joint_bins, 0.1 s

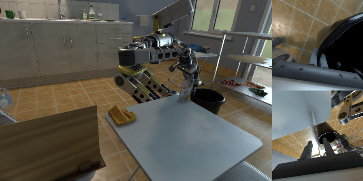R joints 80 81 -75 130 104 -67 -9, 354 -206 683, 17 48 -86, -85 51 12, 36. L joints 48 55 -86 119 48 -71 -41, 332 193 427, 12 -5 -99, 93 -35 13, 6. Torso joints 89. Base. Camera 531 -1155 1012, -44 79 -41, 86 51 4

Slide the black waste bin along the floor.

133 126 134 126 135 120 131 83 128 128 128 128 128 128 128 1 128 128 128 128
